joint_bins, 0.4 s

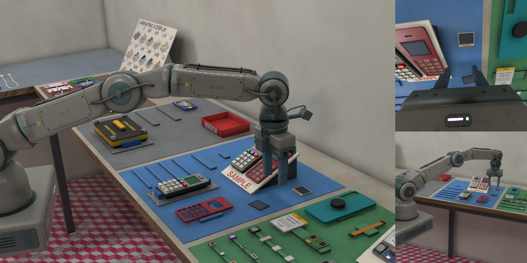R joints 11 65 -14 33 13 83 -35, 748 -181 57, 0 0 -100, 28 -96 0, 52. Torso joints 409. Base. Camera 402 -1283 631, 13 92 -36, 98 -17 -7

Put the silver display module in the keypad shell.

128 125 128 133 128 126 127 121 128 175 128 128
